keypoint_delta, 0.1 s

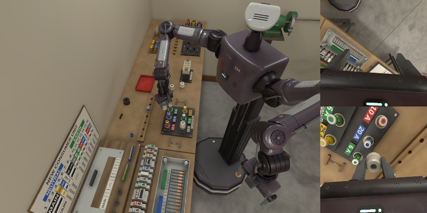R -29 1108 915, 0 100 0, -86 0 -51, 33. L 283 779 260, 0 100 0, 43 0 -90, 110. Base. Camera 1249, -4 77 63, 100 5 0

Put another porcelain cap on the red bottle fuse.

R509492448466499489533499511 L500500500501500499501500499 B500500500
